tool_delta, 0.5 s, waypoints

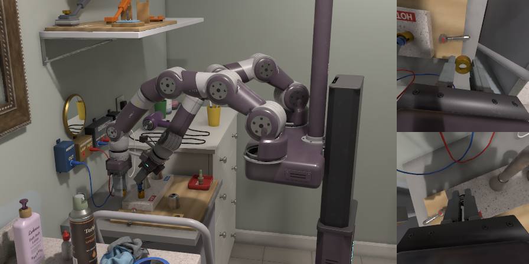R -231 659 1595, -57 77 28, 43 -1 90, 11. L -277 650 1463, -1 100 0, -28 0 -96, 31. Base. Camera 782, 0 29 96, 100 1 0

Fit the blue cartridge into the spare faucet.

R492500508500502500489 L502499499500500500469 B500500500
